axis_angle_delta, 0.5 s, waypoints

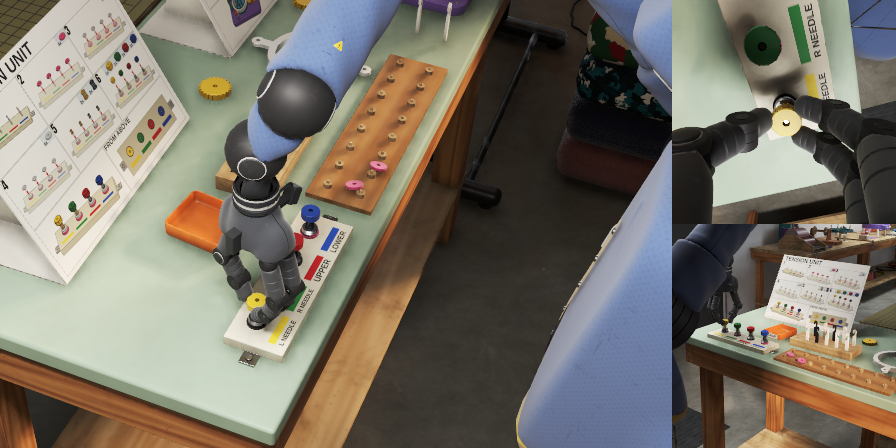R 538 238 930, 0 -1 -100, -99 11 0, 17, tips 0 -21 177, 15 18 178, -15 18 178. Base. Camera -86 1071 2071, 38 -62 -69, -82 -56 6

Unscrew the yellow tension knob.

position: -0.1 0.2 0.0; rotation: 0.01 0.00 1.00 59.3; gripper: 0.2; thumb: 0.0 1.1 -0.4; index: 0.0 -0.6 -0.2; middle: 0.0 -0.8 -0.3
base: 0.0 0.0 0.0
